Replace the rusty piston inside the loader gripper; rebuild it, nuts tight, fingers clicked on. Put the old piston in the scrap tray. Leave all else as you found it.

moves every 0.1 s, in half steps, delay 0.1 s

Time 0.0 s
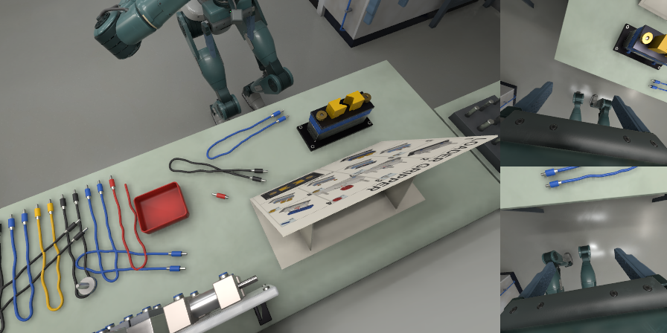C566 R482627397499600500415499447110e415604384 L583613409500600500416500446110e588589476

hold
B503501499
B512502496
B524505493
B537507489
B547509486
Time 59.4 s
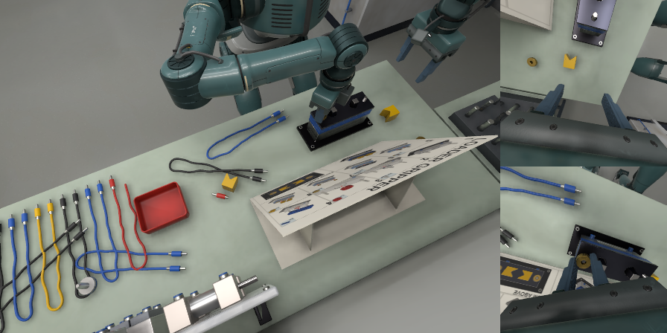C566 R541641348500600500547500588024e467591334 L601631377500600500459500591071e647591434

R500500500498384500500
R500500500498384498500
R500500500498384498500
R500500500498384500500
R500500500498382500500e502504500
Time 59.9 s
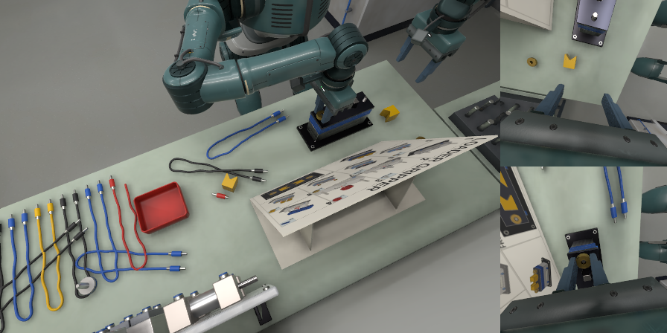C566 R541641348500600500448500585024e467594334 L601631377500600500459500591071e647590434

R500500500500384500500
R500500500500384500500
R500500500500382500500
R500500500500384500500
R500500498498384498500
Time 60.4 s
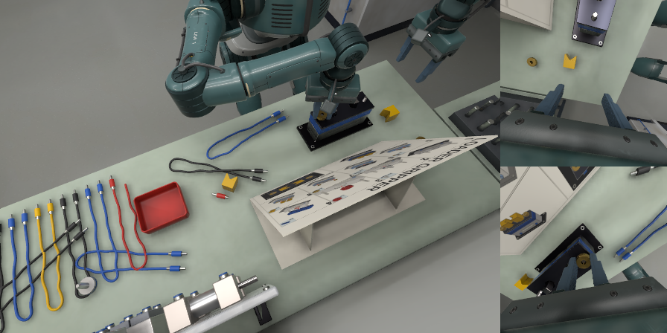C566 R541641348500600500400500498024e468596334 L601631377500600500459500591071e647591434

R500500498498384498500
R500500498498384500500e500502500
R500500498500382500500
R500500498498384500500
R500500498498390500514
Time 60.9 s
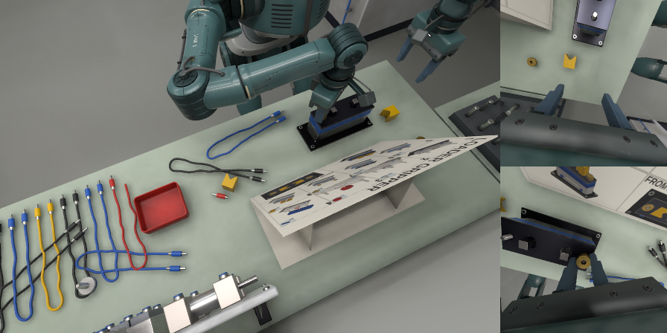C566 R541641348500600500451500413024e468598333 L601631377500600500459500591071e647591434

R500500498498430500506
R500500500
hold
R500500500500508500500
R500500500500546500500
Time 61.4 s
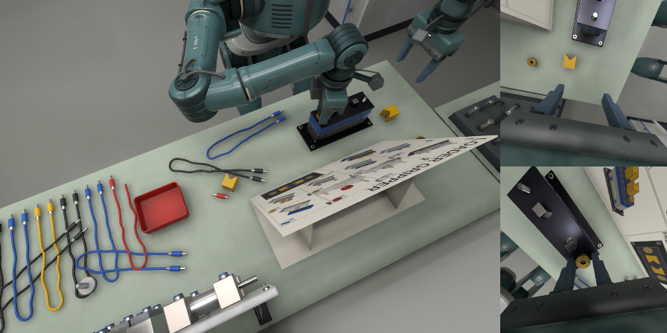C566 R541641348500600500501500400030e468600333 L601631377500600500459500591071e647591434

R500500500500588500500
R500500500500610500500
R500500500502616500500e496488501
R500500502502618500500
R500500500502618500500
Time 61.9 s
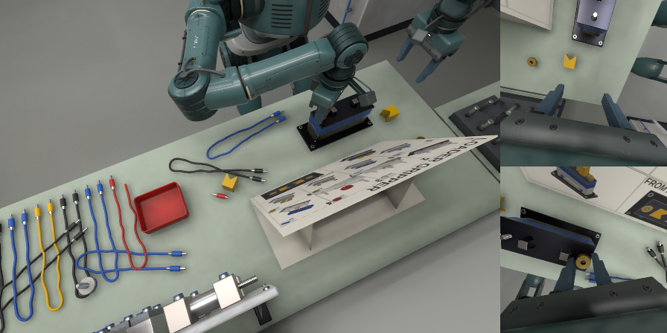C566 R541641348500600500435500424030e468598333 L601631377500600500459500591071e647591434

R500500500502616500500
R500500500502618500500
R500500500500618500500e500484502
R500500500500616500500
R500498500500616500500
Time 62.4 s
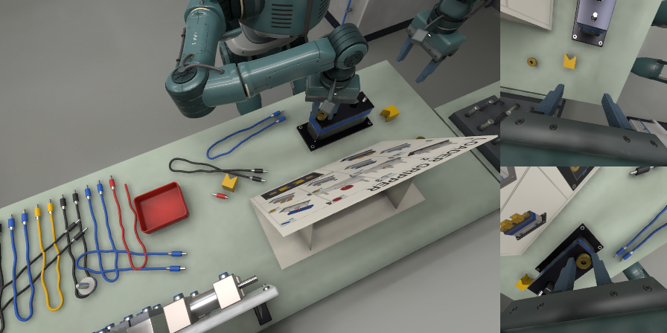C566 R541641348500600500402500520030e468596334 L601631377500600500459500591071e647591434

R500500500502618500500
R500500500502616500500
R500500500502616500500
R500500500500616500500e496482503
R500500500500616500500
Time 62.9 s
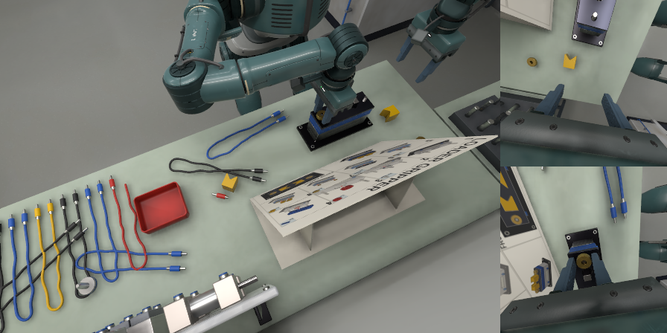C566 R541641348500600500467500595030e467593334 L601631377500600500459500591071e647590434

R500500502500618500500
R500500502502618500500
R500500500502616500500
R500500498500616500500
R500500500500616500500
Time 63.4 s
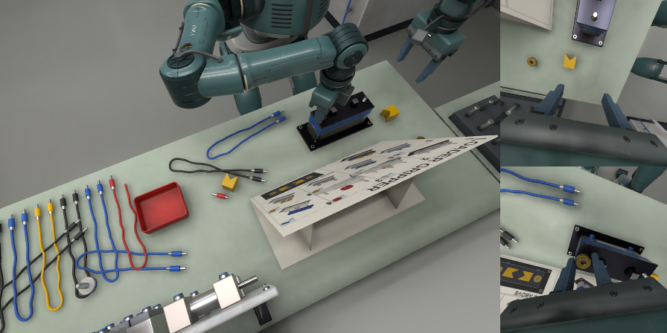C566 R541641348500600500565500576030e467590335 L601631377500600500459500591071e647591434

R500500502502616500500e499480504
R500500500502616500500
R500498500500616500500
R500500500500618502500
R500500500502618500500
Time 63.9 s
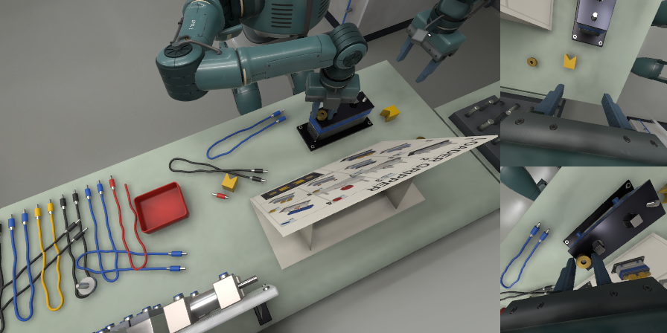C566 R541641348500600500598500482030e466585336 L601631377500600500459500591071e647590434

R500500500502616500500
R500500500502608500500
R502500500500570500500
R500500500500528500500
hold
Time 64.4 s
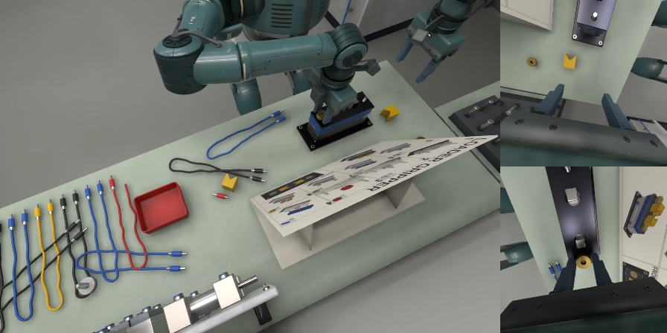C566 R541641348500600500544500410030e466582336 L601631377500600500459500591071e647590434

R500500500500500500470
hold
hold
hold
hold
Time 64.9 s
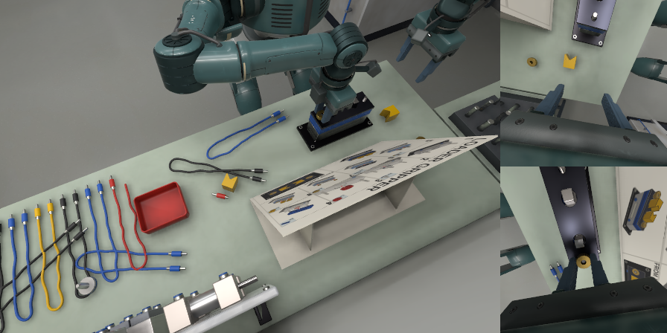C566 R541641348500600500542500409024e466582336 L601631377500600500459500591071e647590434

hold
R500500500500452500500
R500500500500406500500e500508498
R500500500498386500500
R500500500498384500500
R500500500498382500500
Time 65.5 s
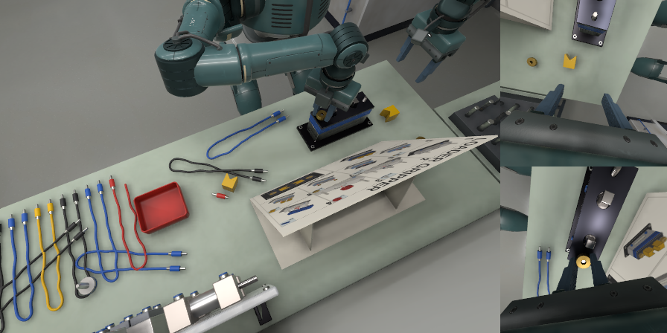C566 R541641348500600500587500452024e466584336 L601631377500600500459500591071e647591434

R500500500500382500500
R500500500500384500500
R500500500500382500500
R500500500498382498500e500510498
R500500500498384498500
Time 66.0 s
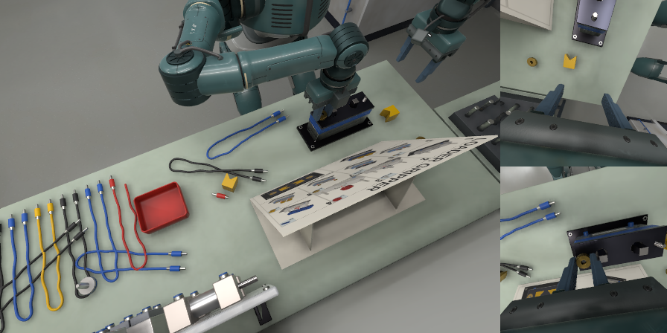C566 R541641348500600500586500552024e467589335 L601631377500600500459500591071e647591434

R500500500498384500500
R500500500500384500500
R500500500500382500500
R500500500498382500500
R500500500498384500500e504506499
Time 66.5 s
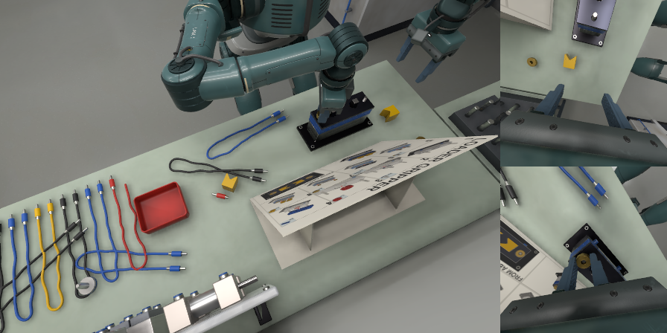C566 R541641348500600500498500600024e467592334 L601631377500600500459500591071e647590434

R500500500498384500500
R500500500498384500500
R500500500500384500500
R500500500500382498500
R500500500500382498500
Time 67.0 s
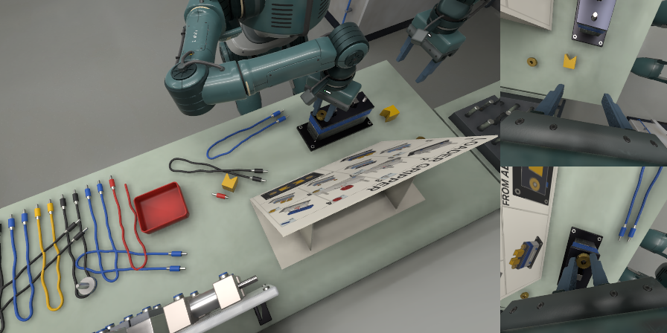C566 R541641348500600500413499549024e468595334 L601631377500600500459500591071e647590434

R500500500498384500500e502506500
R500500500498384500500
R500500500498382500500
R500500500500382500500
R500500498500382500500
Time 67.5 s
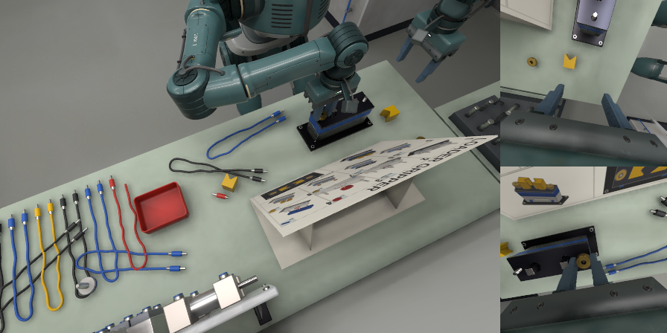C566 R541641348500600500414500449024e468597334 L601631377500600500459500591071e647591434

R500500498498382500500e500502500
R500500498498384500500
R500500498498392500515
R500500498498430500506
hold
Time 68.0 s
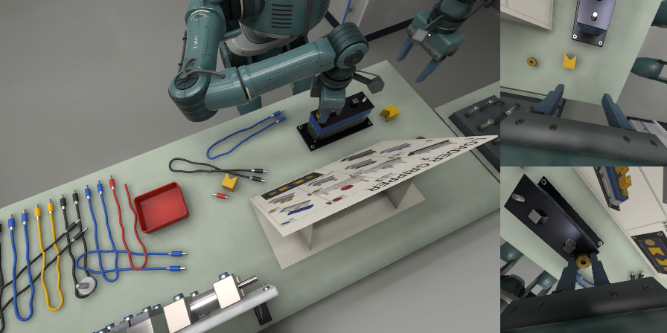C566 R541641348500600500496500400030e468599333 L601631377500600500459500591071e647591434

R500500500500494500500
R500500502500506500500
R500500500500546500500
R500500500500590500500
R500500500502612500500
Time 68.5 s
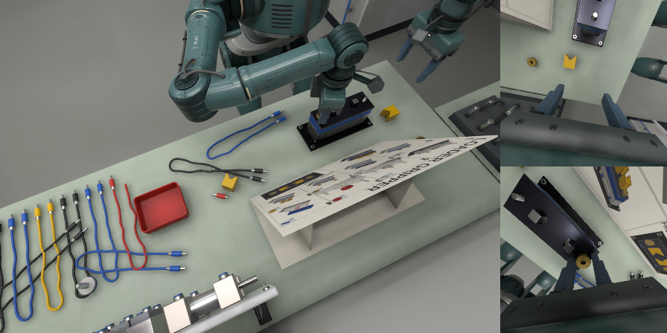C566 R541641348500600500481500402030e468600333 L601631377500600500459500591071e647591434

R500500500502616500500
R500500500502618500500e496488501
R500500500500618500500
R500500500500618500500
R500500500502616500500
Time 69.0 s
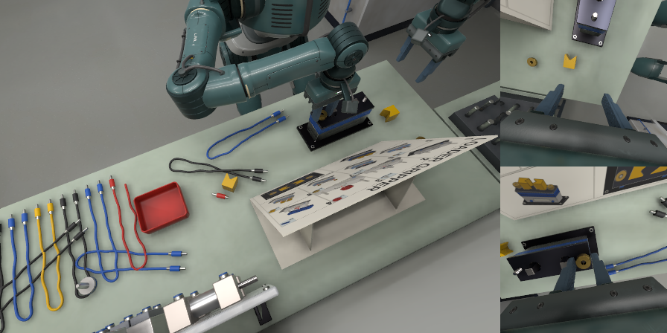C566 R541641348500600500405500467030e468597334 L601631377500600500459500591071e647590434

R500500500502616500500
R500500500502618500500e498484502
R500500502502616500500
R500498500500616500500
R500500500500618500500
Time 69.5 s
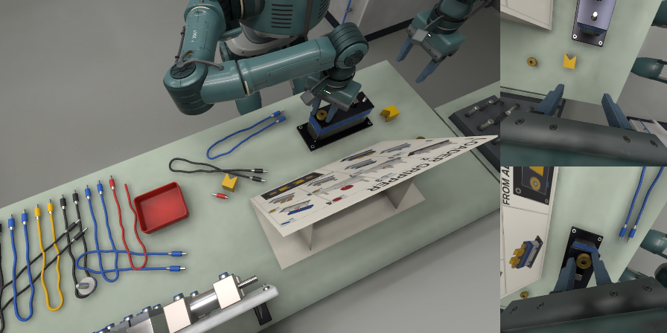C566 R541641348500600500424500565030e467594334 L601631377500600500459500591071e647591434

R500500500500616500500
R500500500502618500500
R500500500502618500500
R500500500502618500500e496482503
R500500500500616500500
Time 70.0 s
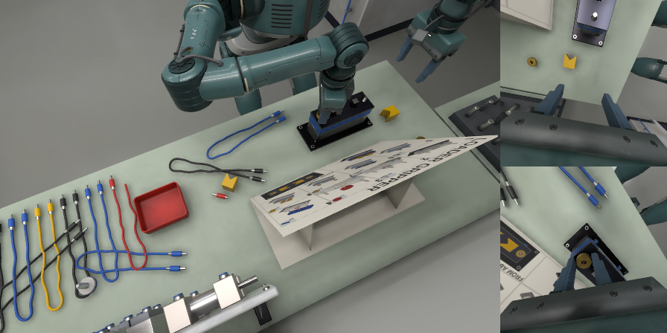C566 R541641348500600500519500598030e467592334 L601631377500600500459500591071e647591434

R500500500500616500500
R500500502500618500500
R500498500502618500500
R500500500502616500500
R500502500502616500500
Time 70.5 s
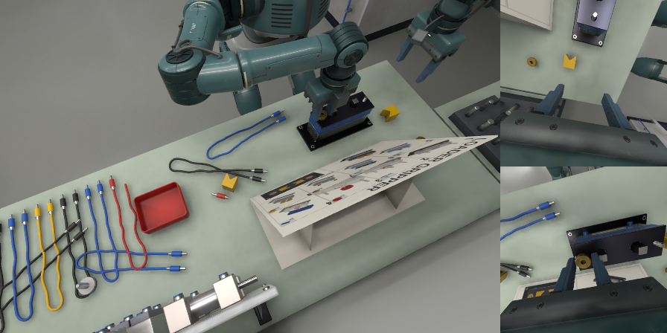C566 R541641348500600500595500532030e467588335 L601631377500600500459500591071e647590434

R500500500500616500500e501480506
R500500500500616500500
R500500500502616500500
R500500502502616500500
R500498500502610502500
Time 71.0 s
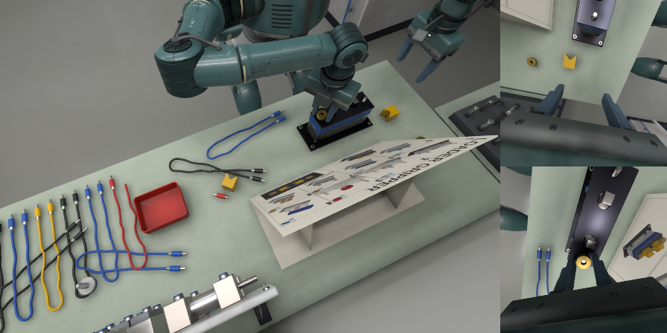C566 R541641348500600500576500435030e466584336 L601631377500600500459500591071e647591434

R500500500500570502500
R500500500500530500500
hold
R500500500500500500470
hold
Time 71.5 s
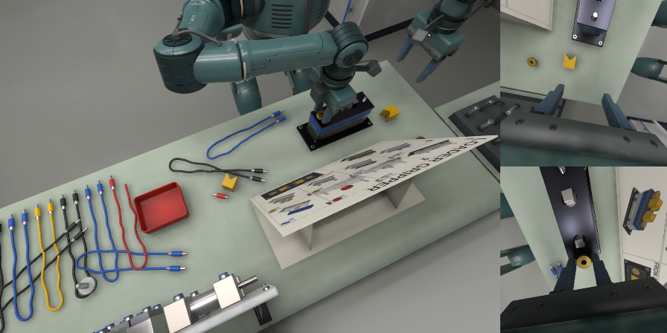C566 R541641348500600500542500409030e466582337 L601631377500600500459500591071e647591434

hold
R500500500
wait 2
R500500500500452500500
R500500500500406500500e499510496
R500500500500384500500
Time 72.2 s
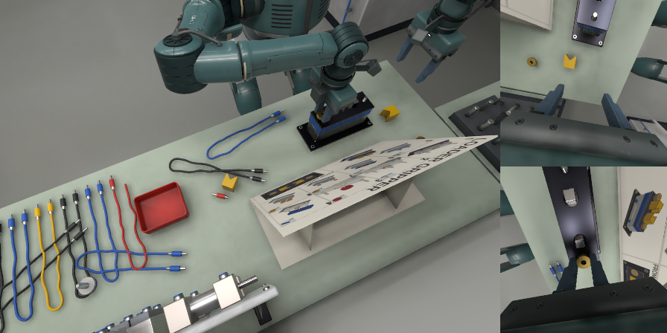C566 R541641348500600500552500415024e466583336 L601631377500600500459500591071e647591434

R500500500498384500500
R500500500498384500500
R500500500500384500500
R500500500500384498500
R500500500498384498500e500510498
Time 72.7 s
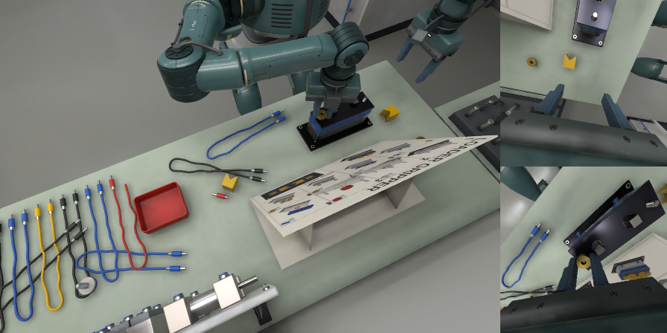C566 R541641348500600500600500502024e467587335 L601631377500600500459500591071e647590434

R500500500498382500500
R500500500498382498500
R500500500500384500500
R500500500498384500500
R500500500498384500500
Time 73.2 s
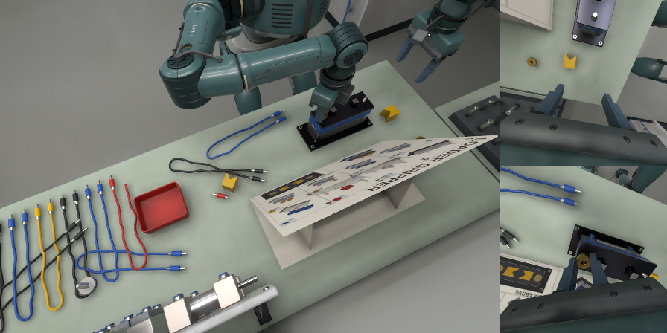C566 R541641348500600500548500588024e467591334 L601631377500600500459500591071e647590434

R500500500500384500500e498508498
R500500500498384500500
R500500500498382500500
R500500500498384500500
R500500500500384498500
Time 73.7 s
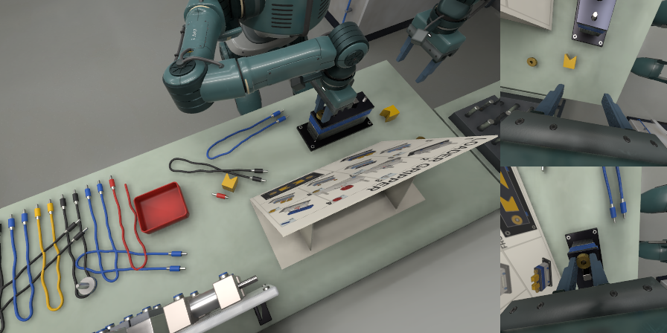C566 R541641348500600500448500586024e467594334 L601631377500600500459500591071e647591434

R500500500500382498500
R500500500498382498500e502506500
R500500500498382498500
R500500500498382498500 L500500500
R500500500498382500500
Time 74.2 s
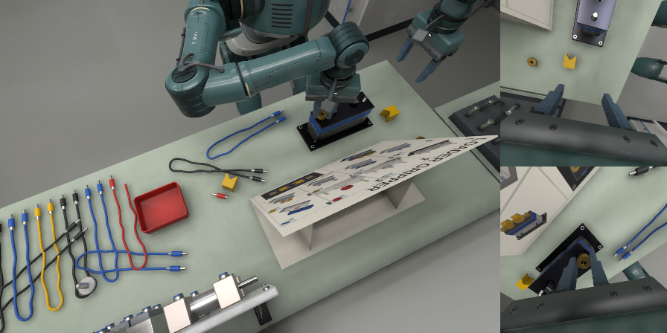C566 R541641348500600500400500499024e468596334 L601631377500600500459500591071e647590434

R500500500498382500500
R500500500500382500500
R500500500498382500500e502506500
R500500498498382500500
R500500498498390500515
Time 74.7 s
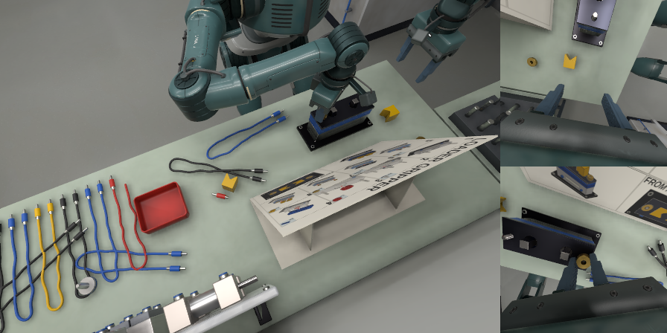C566 R541640348500600500451500413024e468599333 L601631377500600500459500591071e647590434

R500500498498430500506
R500500500500472500500
hold
R500500500500508500500
R500500500500548500500
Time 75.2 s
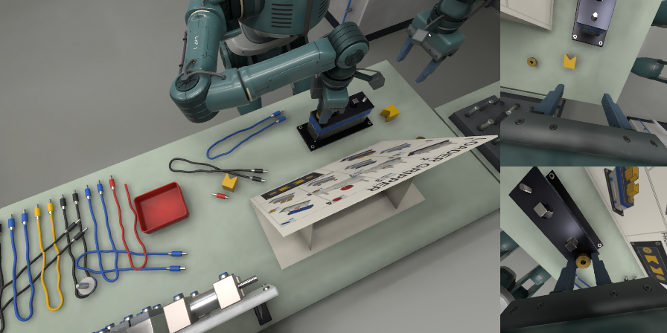C566 R541640348500600500502500400030e469600333 L601631377500600500459500591071e647590434

R500500500500590500500e496488501
R500500500500612500500
R500498500500616500500
R500500500502618500500
R500500500502618500500
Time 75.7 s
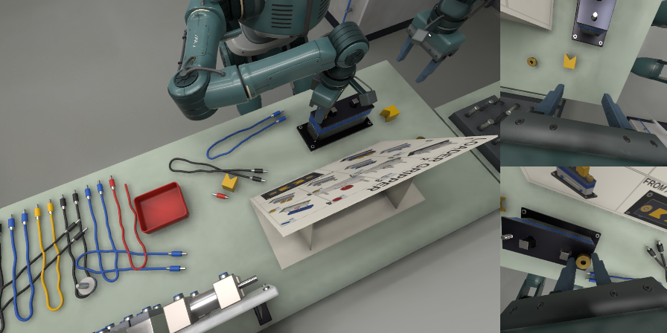C566 R541640348500600500435499424030e468598333 L601631377500600500459500591071e647591434

R500500500502616500500
R500500500500616500500
R500500500500616500500e494484501
R500500500500616500500
R500500500502618500500
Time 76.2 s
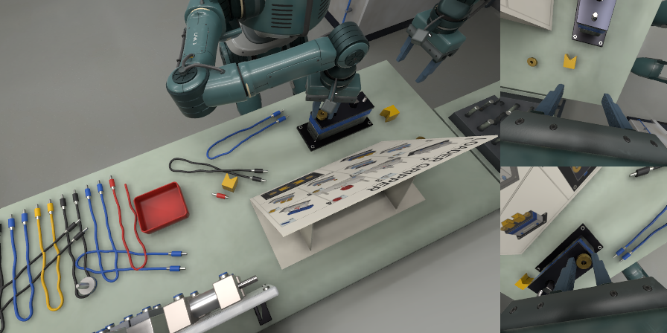C566 R541641348500600500402500518030e468596334 L601631377500600500459500591071e647591434

R500502502502618500500
R500500500500618500500
R500498500500616500500
R500500500500616500500
R500500500502616500500e496484503
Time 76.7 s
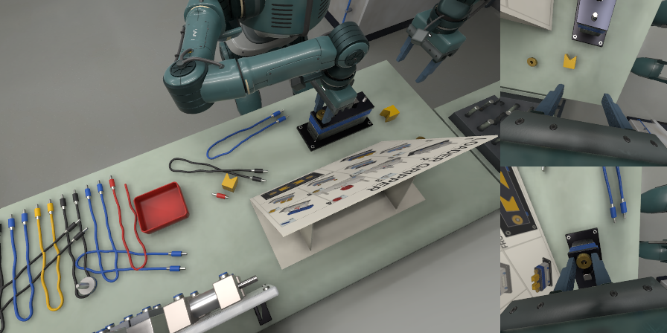C566 R541640348500600500477500597030e467593334 L601631377500600500459500591071e647591434

R500500500502618500500
R500498500500618500500
R500500500500616500500
R500500502500616500500
R500500500502618500500
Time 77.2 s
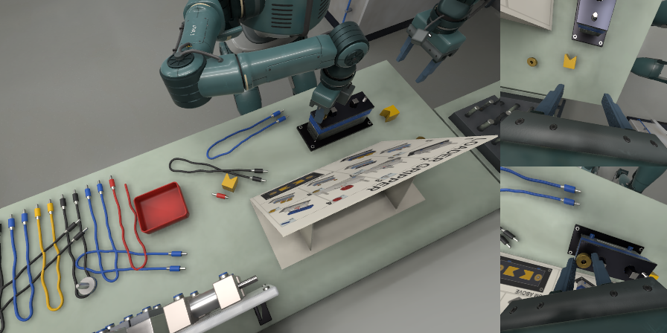C566 R541640348500600500565500576030e467590335 L601631377500600500459500591071e647591434

R500500500502616500500
R500500500500618500500e499480504
R500500500500616500500
R500500500502618500500
R500500500502618500500
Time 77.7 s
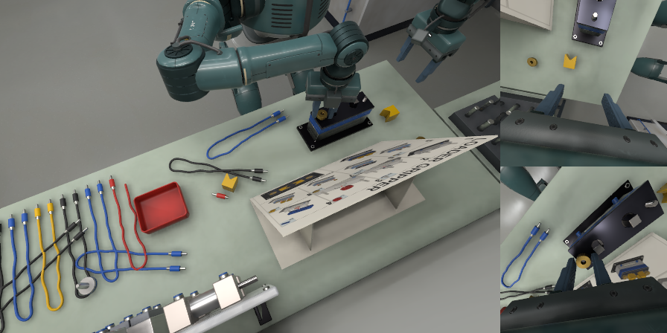C566 R541640348500600500598500482030e466586336 L601631377500600500459500591071e647590434

R500500500502616500500
R500500502500610502500e501478506
R500500500500570502500
R502500500500528500500
R500500500
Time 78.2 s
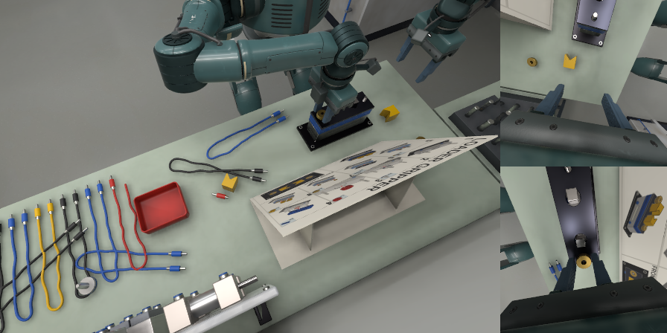C566 R541640348500600500544500410030e467582337 L601631377500600500459500591071e647591434

R498500500500500500470
hold
hold
R500500500
hold
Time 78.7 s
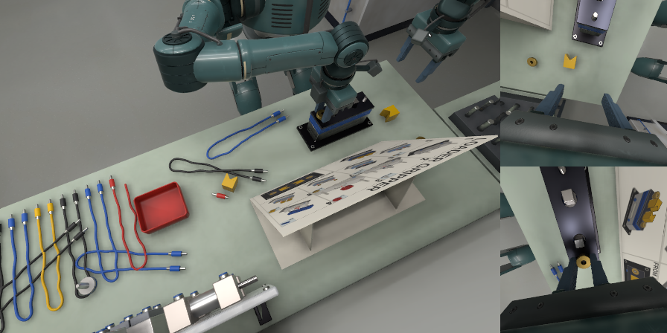C566 R541640348500600500542500409024e466582337 L601631377500600500459500591071e647590434

hold
R500500500500454500500
R500500500500410500500
R500500500500390500500
R500500500498388500500
R500500500498388500500
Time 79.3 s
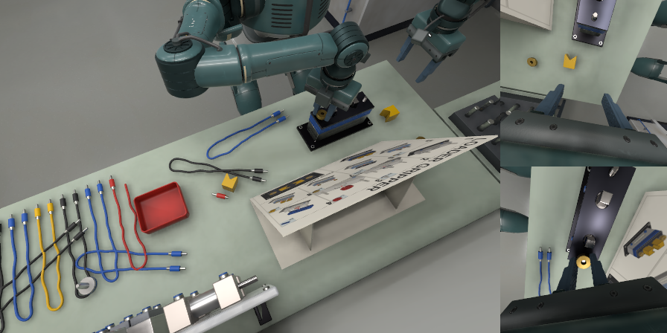C566 R541640348500600500586500449024e466584336 L601631377500600500459500591071e647590434

R500500500500388500500
R500500500500388498500e498508498
R500500500498386498500
R500500500498386498500
R500500500498388498500
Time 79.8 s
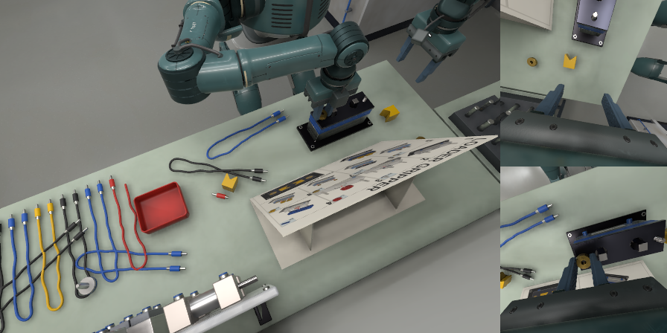C566 R541640348500600500589500546024e467587335 L601631377500600500459500591071e647591434

R500500500500388500500
R500500500500386500500
R500500500498388500500
R500500500498388500500
R500500500498388500500e498506498
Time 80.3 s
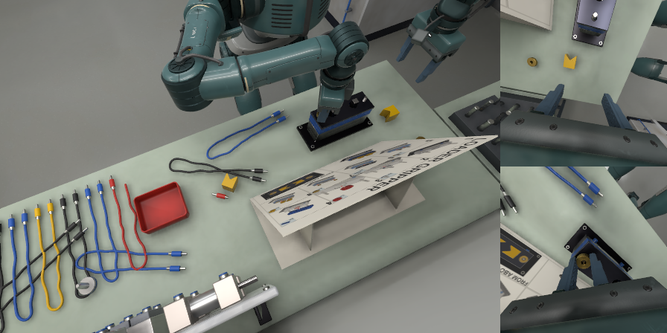C566 R541640348500600500509500600024e467592334 L601631377500600500459500591071e647591434

R500500500498388500500
R500500500498388498500
R500500500498386498500
R500500500498388498500
R500500500498388500500
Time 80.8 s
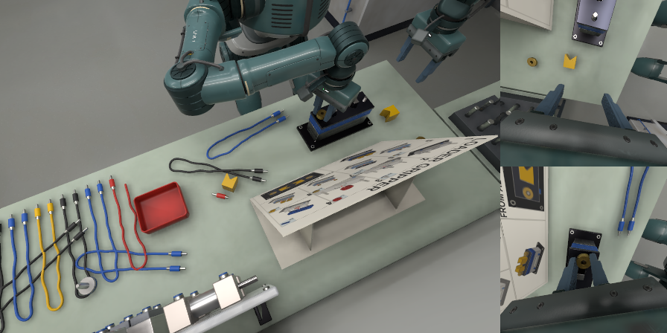C566 R541640348500600500420500561024e467595334 L601631377500600500459500591071e647591434

R500500500498388500500
R500500500498386500500e502504500
R500500500498388500500
R500500500500388498500
R500500500500388500500
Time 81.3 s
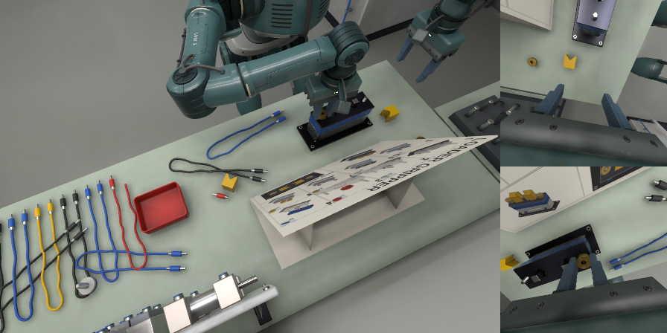C566 R541640348500600500406500465024e468597334 L601631377500600500459500591071e647590434

R500500500498390500500
R500500500498390498500
R500500500500394500500e500502500
R500498498500432500500
R500496498500472500500
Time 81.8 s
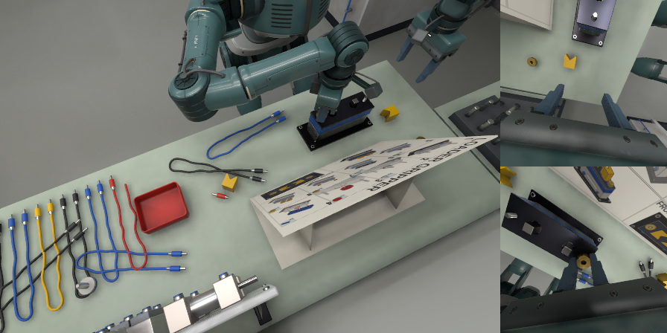C566 R541640348500600500474500403024e468599333 L601631377500600500459500591071e647591434

hold
R500496500
R500498500
hold
hold
R500492500
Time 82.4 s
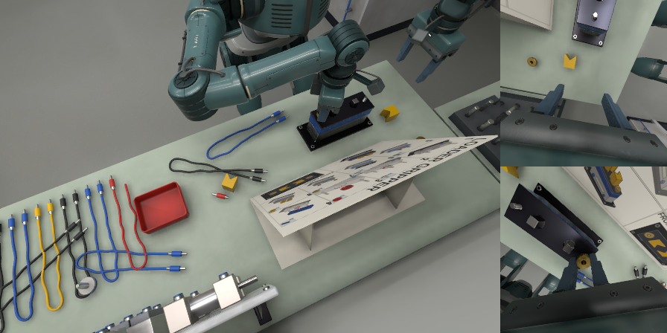C566 R541640348500600500479500402024e468599333 L601631377500600500459500591071e647591434

R498484498500502500500
R492474491500510500500
R484470481500518500500
R476484472500528500500
R471504467500532500500 L496500499
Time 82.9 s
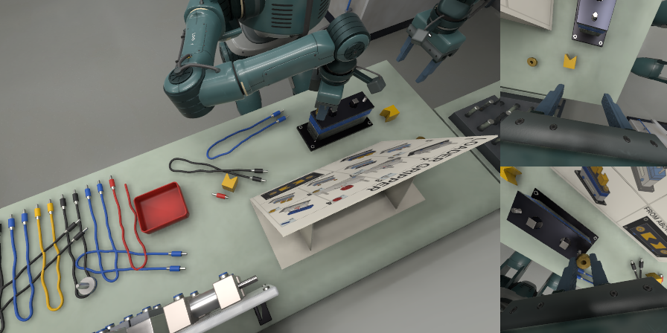C566 R539634345500600500470500404024e467597334 L601631377500600500459500591071e647591434

R470518465500536500500 L475502487
R470522465500536500500 L450504474
R470524463500536500500 L424506461
R470522463500534500500 L409508454
R470522465500534500500 L402510451e445482412
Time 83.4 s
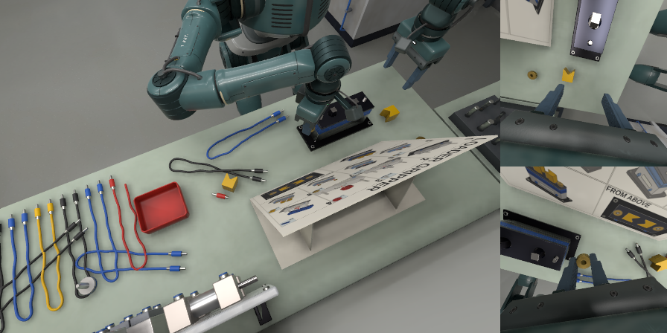C566 R531639336500600500442500419024e458599334 L589632371500600500459500591071e644589424

R470522465500536500500 L402510451
R470522465500536500500 L402508451
R470522465500534500500 L404508453
R470524465500534500500 L418508458
R470524465500534500500 L434506467
